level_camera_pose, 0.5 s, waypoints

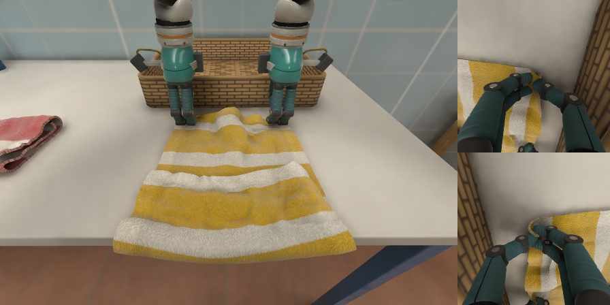R 101 230 368, 2 100 1, 4 1 -100, 0, tips 0 -2 141, 12 7 144, -12 1 142. L -89 230 368, -1 100 0, 0 0 100, 0, tips 0 6 143, 12 -8 144, -12 -8 144. Base. Head 0 42. Camera 247, 0 67 74, 100 0 0
R525558342502600501504501400000t500500500i500500500m500500500 L478558342499600500500500600000t500500500i500500500m500500500 B500500500 E500500

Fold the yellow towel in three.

R526556341t500516491i500484493m500491496 L477556341t500482489i500514494m500515494
